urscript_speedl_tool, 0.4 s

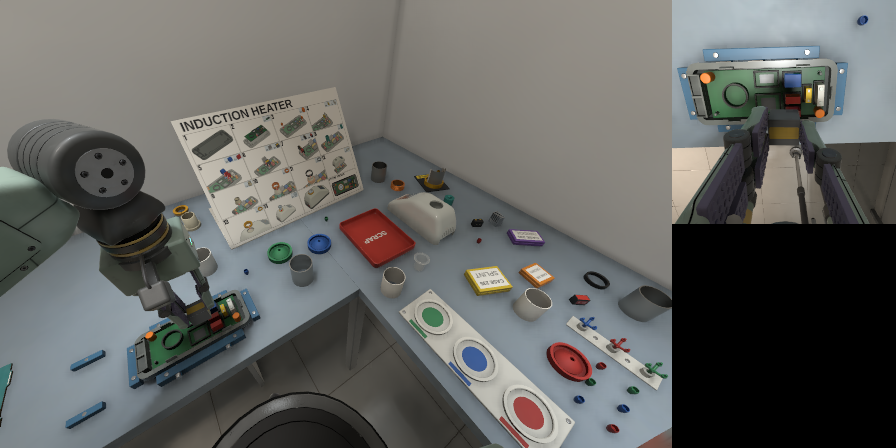R -223 360 201, 1 100 0, 85 -1 53, 28. Base. Camera 467, 0 68 73, 100 0 0

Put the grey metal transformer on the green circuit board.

speedl(in_tool([0.001, -0.048, 0.076, 0.00, 0.00, -0.08]), a=5)
rq_move(203)
set_base([0.000, 0.000, 0.000])
